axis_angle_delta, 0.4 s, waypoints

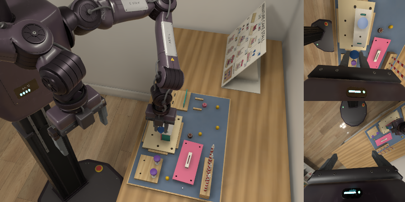R 376 -15 520, 0 0 -100, 0 100 0, 110. L 320 319 140, 0 0 -100, 86 51 0, 28. Base. Camera 783 -181 1114, -46 45 -76, 72 70 -2

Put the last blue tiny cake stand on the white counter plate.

right position: 0.0 0.0 0.0
left position: -1.0 4.9 -0.7; gripper: 0.0
base: 0.0 0.0 0.0
